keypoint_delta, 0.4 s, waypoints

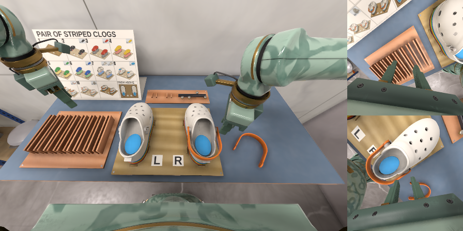R 158 312 180, -1 100 -1, 39 1 92, 30. L -350 286 265, 0 100 0, 70 0 -71, 44. Base. Head 0 55. Camera 457, 0 82 57, 100 0 0

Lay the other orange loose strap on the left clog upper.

R555541508533500498470499504 L500500500 B500500500
